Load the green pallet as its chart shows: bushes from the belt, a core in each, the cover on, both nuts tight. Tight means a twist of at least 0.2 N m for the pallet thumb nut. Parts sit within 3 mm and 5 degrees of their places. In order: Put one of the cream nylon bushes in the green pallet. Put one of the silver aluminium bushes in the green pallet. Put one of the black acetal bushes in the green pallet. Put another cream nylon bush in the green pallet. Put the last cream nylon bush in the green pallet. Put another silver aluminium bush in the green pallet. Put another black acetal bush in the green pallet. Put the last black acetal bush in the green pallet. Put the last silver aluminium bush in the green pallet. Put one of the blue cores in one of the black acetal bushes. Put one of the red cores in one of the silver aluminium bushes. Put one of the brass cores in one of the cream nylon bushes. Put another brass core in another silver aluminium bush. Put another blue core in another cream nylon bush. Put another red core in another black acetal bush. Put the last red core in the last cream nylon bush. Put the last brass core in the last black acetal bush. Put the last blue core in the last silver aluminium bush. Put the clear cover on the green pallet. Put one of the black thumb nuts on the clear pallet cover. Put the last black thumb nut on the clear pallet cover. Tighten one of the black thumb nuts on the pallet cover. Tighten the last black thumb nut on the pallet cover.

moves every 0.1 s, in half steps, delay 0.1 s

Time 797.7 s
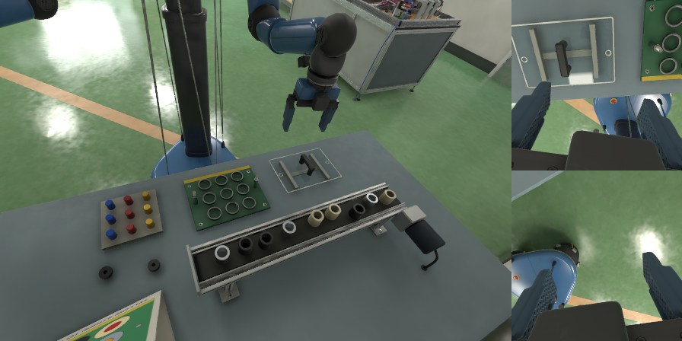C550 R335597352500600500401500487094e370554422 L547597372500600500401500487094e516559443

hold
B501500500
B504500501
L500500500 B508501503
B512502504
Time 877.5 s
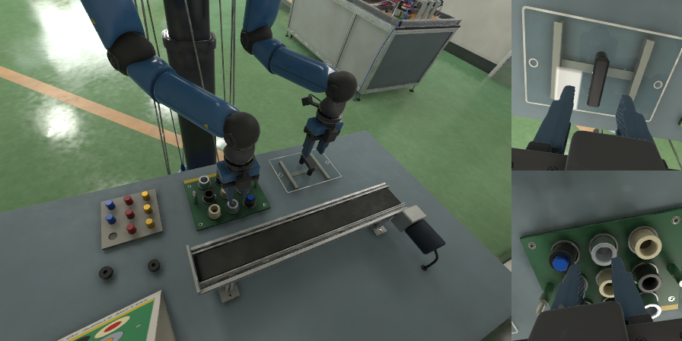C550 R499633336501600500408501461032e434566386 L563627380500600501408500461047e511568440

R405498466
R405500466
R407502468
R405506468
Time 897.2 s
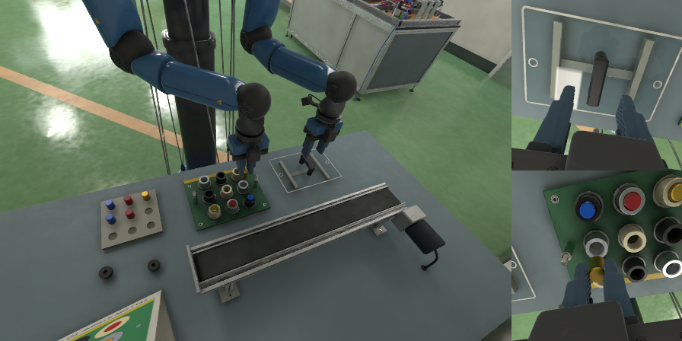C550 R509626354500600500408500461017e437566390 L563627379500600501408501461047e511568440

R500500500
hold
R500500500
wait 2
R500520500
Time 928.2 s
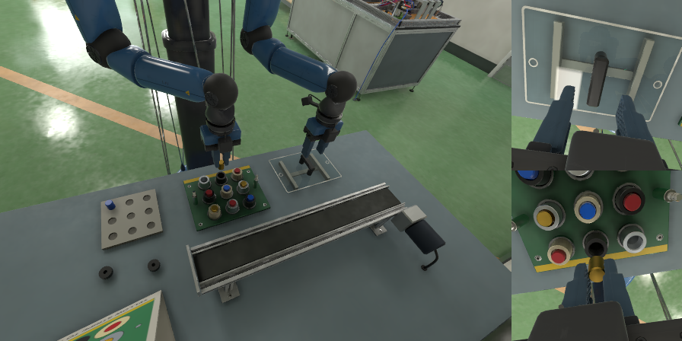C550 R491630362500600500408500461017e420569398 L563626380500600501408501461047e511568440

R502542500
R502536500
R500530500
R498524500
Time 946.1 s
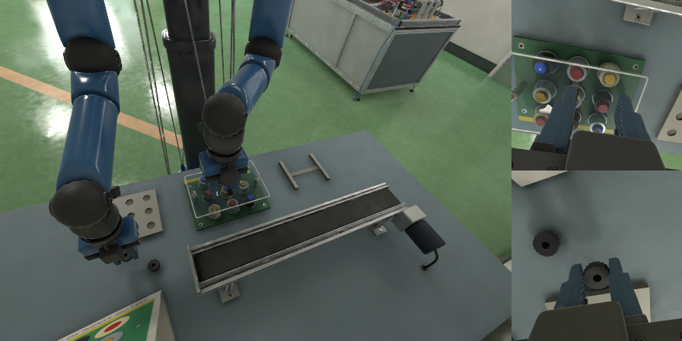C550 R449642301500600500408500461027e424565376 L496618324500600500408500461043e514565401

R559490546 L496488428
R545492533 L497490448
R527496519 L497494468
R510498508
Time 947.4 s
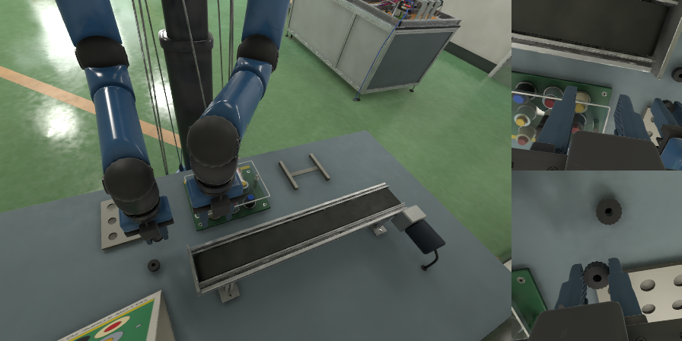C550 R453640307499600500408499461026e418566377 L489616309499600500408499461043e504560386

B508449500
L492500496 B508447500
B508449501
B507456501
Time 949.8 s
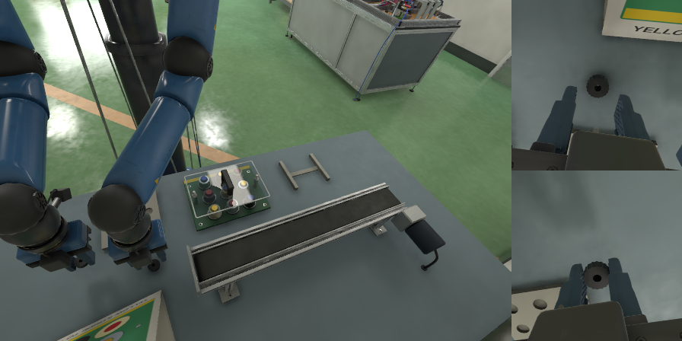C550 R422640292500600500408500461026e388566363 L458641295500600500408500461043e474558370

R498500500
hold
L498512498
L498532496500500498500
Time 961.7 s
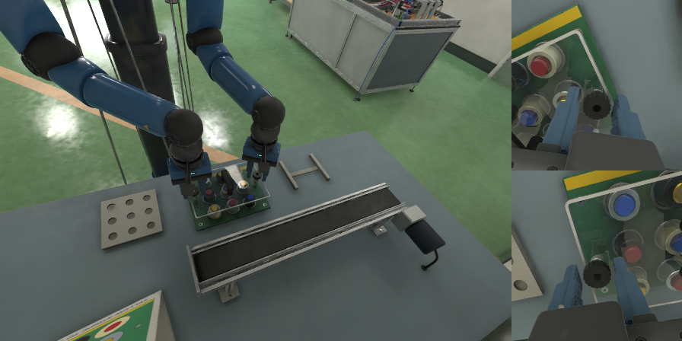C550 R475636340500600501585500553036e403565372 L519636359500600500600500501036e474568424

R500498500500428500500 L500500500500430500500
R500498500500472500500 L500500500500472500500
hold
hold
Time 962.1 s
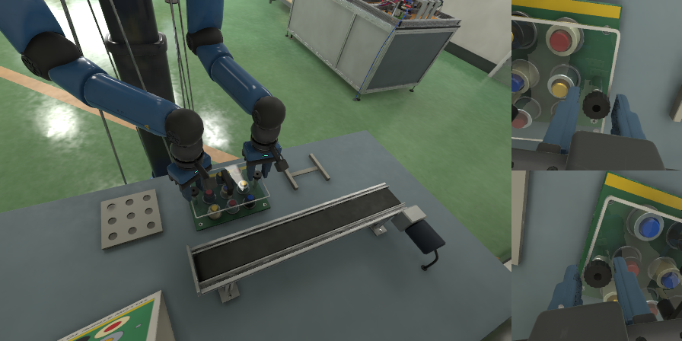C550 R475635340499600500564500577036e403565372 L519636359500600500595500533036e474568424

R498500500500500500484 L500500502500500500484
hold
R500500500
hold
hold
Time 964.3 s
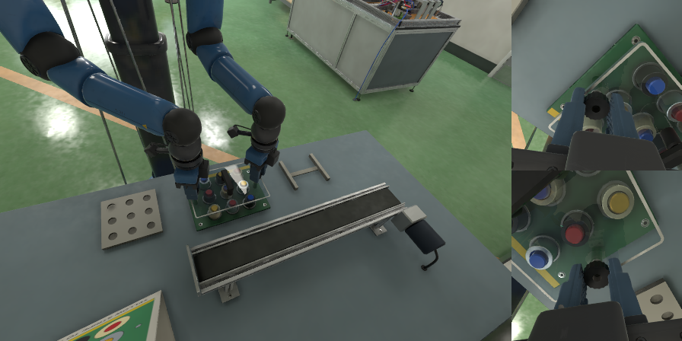C550 R475636340501600500478500403026e402565372 L519636358500600500430500429027e474568424

R502500496500610500500 L496500502500608500500
R502500496500610500500 L498500502502608500500
R502500496500610500500 L498500504502610500500
R502500496498610500500 L498500504502610500500
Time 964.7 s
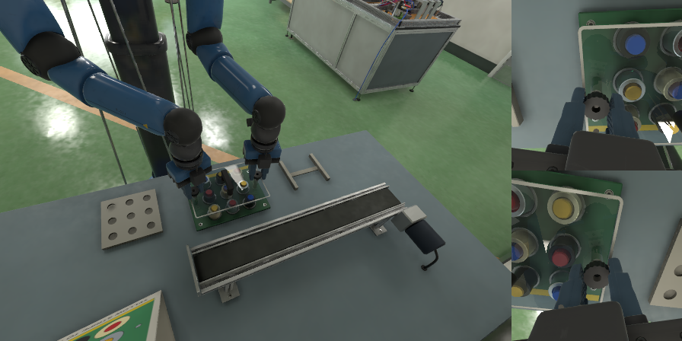C550 R475636340500600500413500450026e403565372 L519636358500600499400500503027e474568424

R500500496498608500500 L498500504502608500500
R500500496498608500500 L498500502502608500500
R500500496498610500500 L500500502502608498500
R500500496498610500500 L500500502502608498500
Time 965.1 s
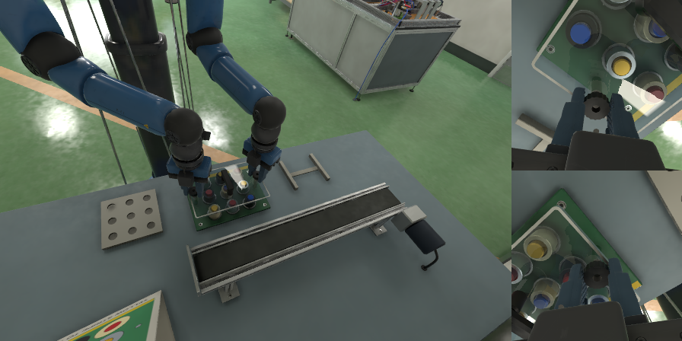C550 R475636340500600500405500530026e403565372 L519636358499600500435500576027e474568424

R500500496500610500500 L500500502500608500500
R500500496500610500500 L500500502500608500500
R498500496498608502500 L500500502500608500500
R498500496500608502500 L500500502500608500500
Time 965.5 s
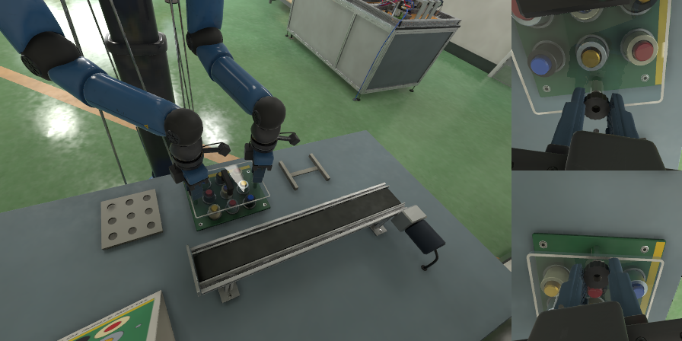C550 R475636340500600500467500594026e403565372 L519636359500600500522500598027e474568424

R498500496500606502500 L500500500500606498504
R498500496500572500500 L500500500500572500500
R498500498498530500500 L500500500500528500500
hold
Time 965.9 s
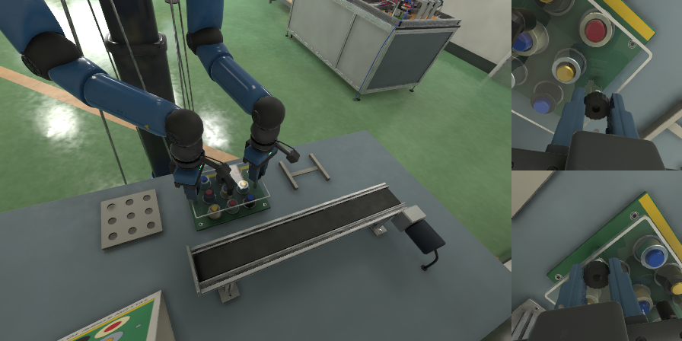C550 R475636340500600500519500598026e403565372 L519636359500600500568500574027e474568424

hold
hold
hold
R498500498500500502515 L500500500500500500514
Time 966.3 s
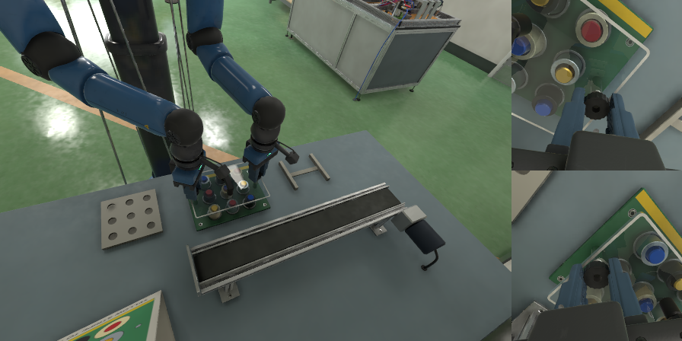C550 R475636340500600500520500598026e403565372 L519636359500600500568500573034e474568424

R498500498500500502510 L500500500500500500510
hold
hold
hold
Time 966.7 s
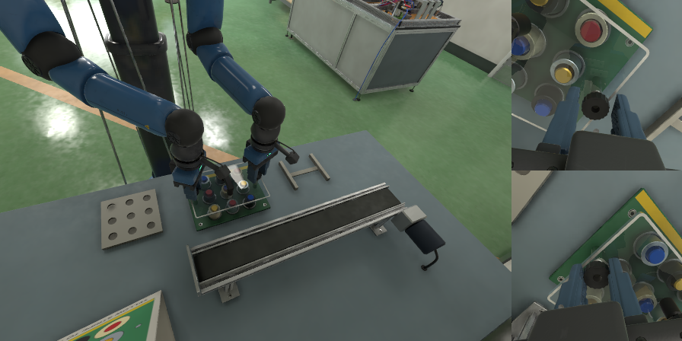C550 R475636340499600500520500598037e403565372 L519636359500600500568500573037e474568424

hold
R500500500500482500500 L500498500500482500500
R502500500500440500500 L500498500500440500500
R502498500500406500500 L500500500500406500500
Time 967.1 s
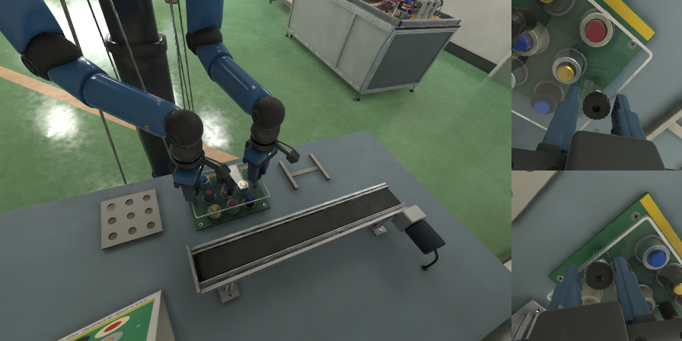C550 R475636340499600500490500599036e403565372 L519636359500600500543500590037e474568424

R500498500500394500500 L500500500500394500500
R498500500500392500500 L500500500500392500500
R500500500500392500500 L500500500500392500500
R500500500500392500500 L500500500500392500500
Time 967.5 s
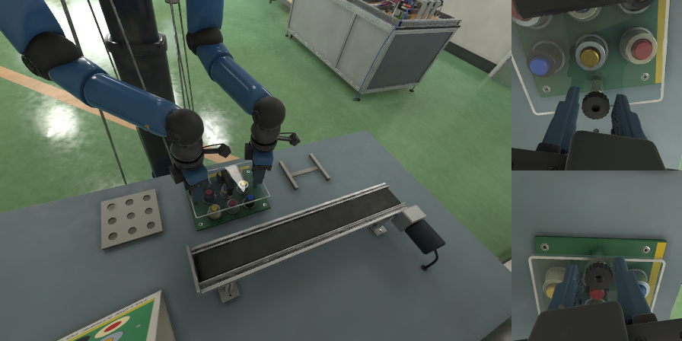C550 R475636340499600499420500560036e403565372 L519636359500600500463500593037e474568424

R500500500500392500500 L500498500500392500500
R500500500500392500500 L500498500500392500500
R500500500502392500500 L498500500500392500500
R498500500502392500500 L498500500500392500500
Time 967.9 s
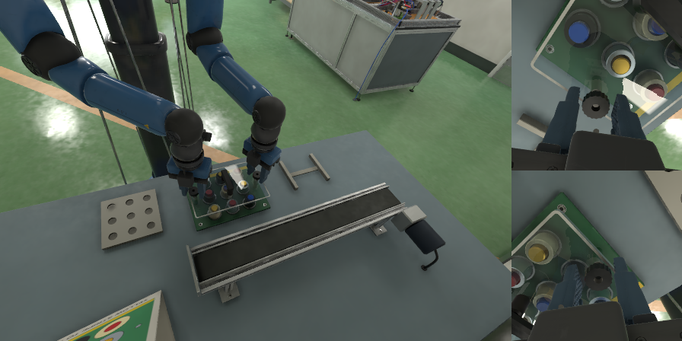C550 R475636339500600500402500482036e403565372 L519636359500600500407500536037e474568424

R500498500500392500500 L500500500500392500500
R500498502500392500500 L500500500500392500500
R500500502500392500500 L500500502500392500500
R500500500500392500500 L500500502500392500500
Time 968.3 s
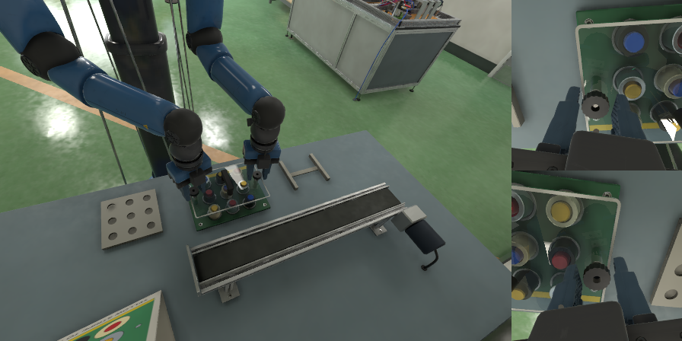C550 R475636340501600500438500421036e403565372 L519636359500600500406500465037e474568424

R500500500500392500500 L500498500500392500500
R500500500500392500500 L500498500500392500500
R500500500500392500500 L500500500500392500500
R500500500500392500500 L500500500500390500500
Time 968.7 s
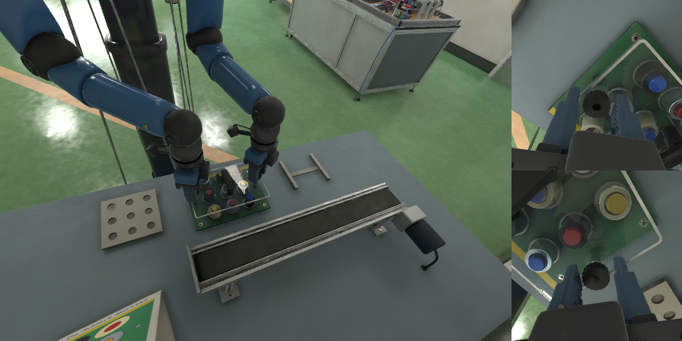C550 R475636340501600500526500404036e403565372 L519636359500600500472500404037e474568424

R500500500500392500500 L500500500498392500500
R500498500500392500500 L500500500498392500500
R498498500500392500500 L500500500500392500500
R500500500500392500500 L500498500500392500500
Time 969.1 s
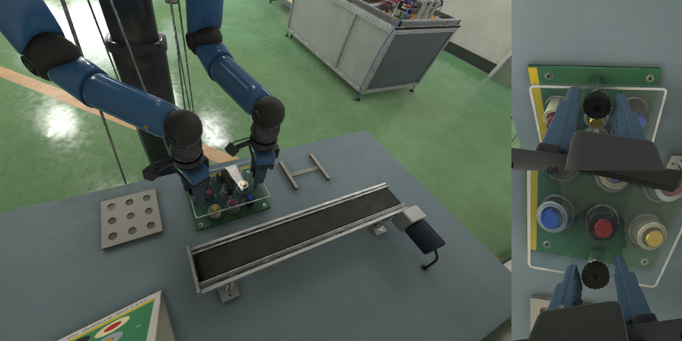C550 R475636340500600501589500454036e403565372 L519636359500600500552500415037e474568424

R500500500500392500500 L500498500500392500500
R500500500500392498500 L500500500500392500500
R500500500500392498500 L500500500500392500500
R500500500500392500500 L500500500500392500500
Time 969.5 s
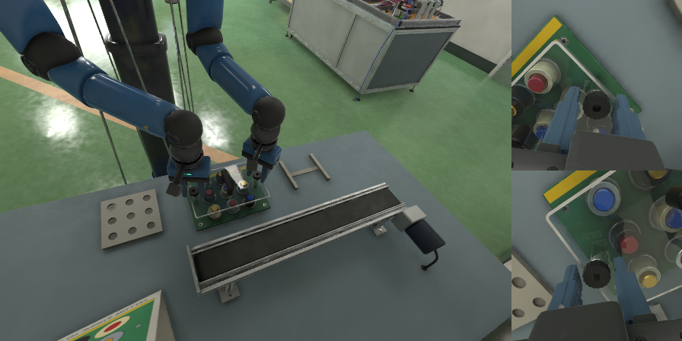C550 R475636340500600501597500524036e403565372 L519636359500600500595500470037e474568424

R500498500500392500500 L500500500500392500500
R500498500500408500500 L500500500500408500500
R500500500500450500500 L500498500500450500500
hold
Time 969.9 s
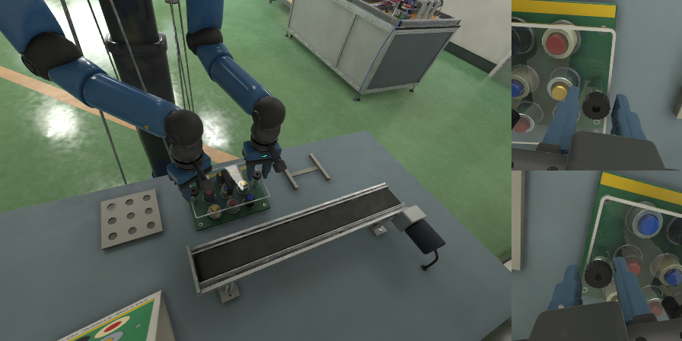C550 R475636340499600501564500577036e403565372 L519636359500600500594500533037e474568424

hold
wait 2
R500498502
hold
hold
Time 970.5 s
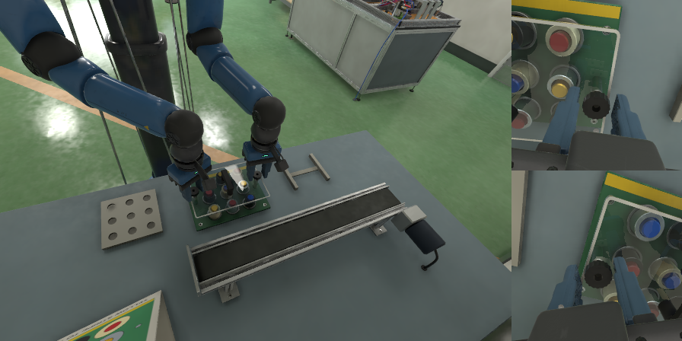C550 R475636340499600501564500577036e403565372 L519636359500600500595500532037e474568424

R500500500500500500482 L498500500500500500482
hold
L500500500
hold
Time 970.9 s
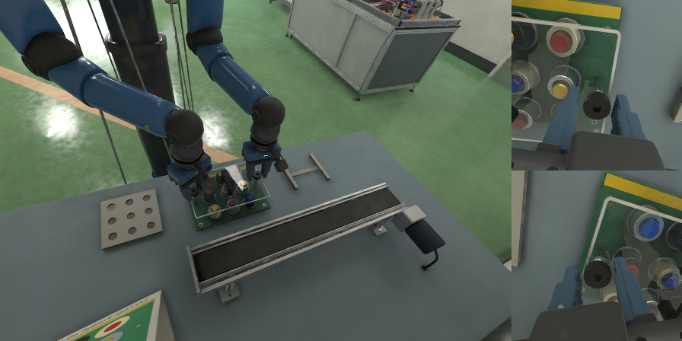C550 R475636340499600501564500577032e403565372 L519636359500600500595500532027e474568424

hold
hold
R500500500500502500500 L500500500500502500500
R500500500500536500500 L500500500500536500500
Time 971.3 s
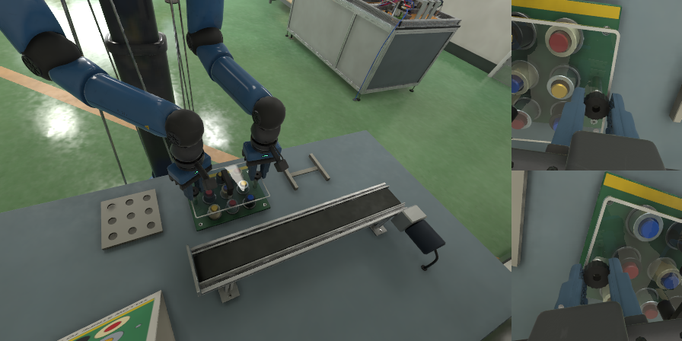C550 R475636340499600501567500574026e403565372 L519636359500600500596500528027e474568424

R500500500500580500490 L500500500500580500490
R500500500498604500500 L498500500498604500500
R500500500498608500500 L498500500498608500500
R500500500500608500500 L498500500500608500500
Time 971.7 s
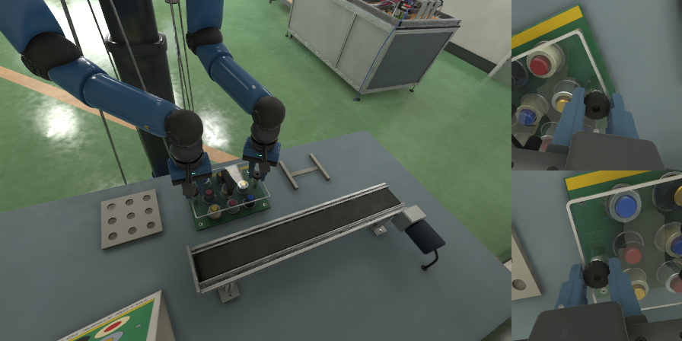C550 R475636340500600501600500506026e403565372 L519636359500600500588500453026e474568424

R500500500500608500500 L498500500500608500500
R502500500500608500500 L498500500500608500500
R502500500500608500500 L498500500500608500500
R502500500500608500500 L496500500500610500500
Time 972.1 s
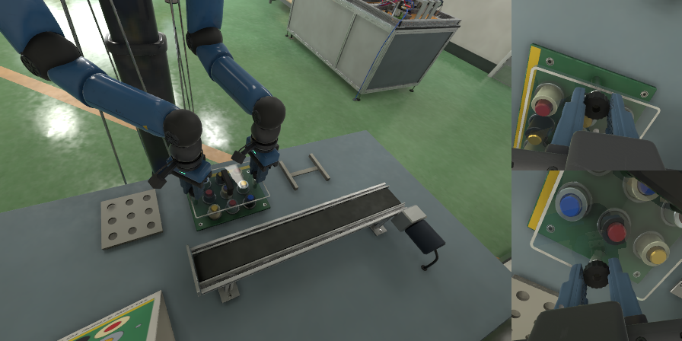C550 R475636340500600501579500438026e403565372 L519636359500600500536500407026e474568424

R502500500500608500500 L496500500500608500500
R504500500500608500500 L496500500500608500500
R504500500500610500500 L496500502500610502500
R504500498500610500500 L496500502500610502500
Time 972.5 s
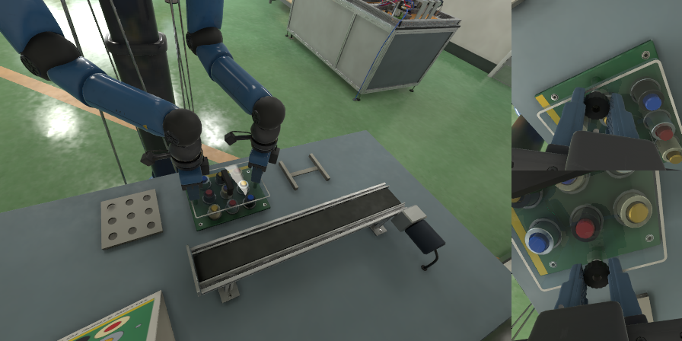C550 R475636340500600500497500400026e402565372 L519636359500600499446500416026e474568424

R504500498500608500500 L496500502502608500500
R504500498500608500500 L496500502502608500500
R504500498500608498500 L498500502502608502500
R504500496498608498500 L498500502502608502500
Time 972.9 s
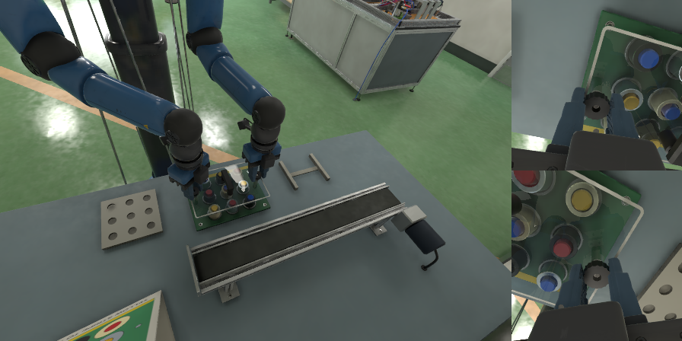C550 R475636340500600500425500434026e403565372 L519636358500600500402500482026e474568424

R504500496498608500500 L498500502502608500500
R502500496498608500500 L498500502500608500500
R502500496498610500500 L498500502502608500500
R502500496498610500500 L498500502502608500500
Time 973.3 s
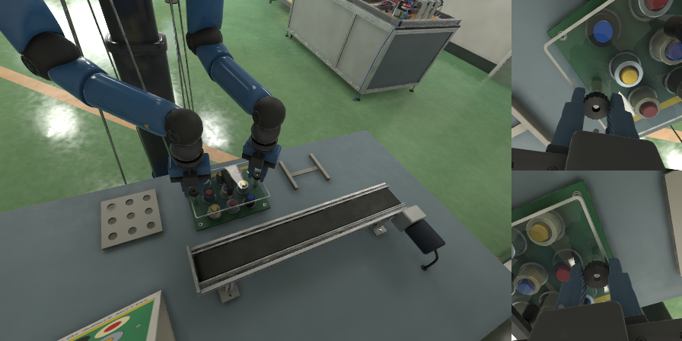C550 R475636340500600500401500511026e403565372 L519636358500600500420500560026e474568424

R502500496498608500500 L498500502500610500500
R500500496498608500500 L500500502500608500500
R500500496498608500500 L500500502500608500500
R500500496498608502500 L500500502500608500500
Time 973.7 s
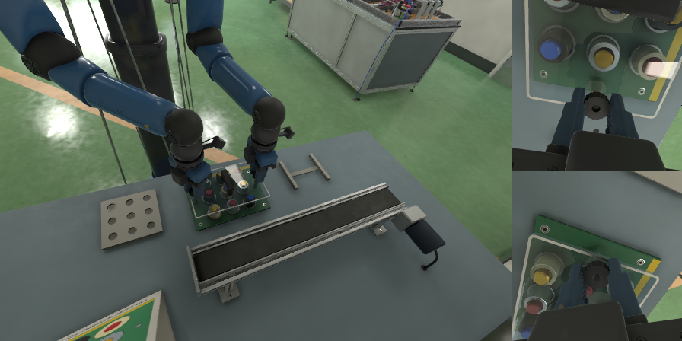C550 R475636340500600500440500580026e403565372 L519636359500600500490500600026e474568424

R500500496500608502500 L500500502500608500500
R500500498500608500500 L500500502500608500500
R500500498500606500500 L500500500500606500500
R498500498500572500500 L500500500500572500500
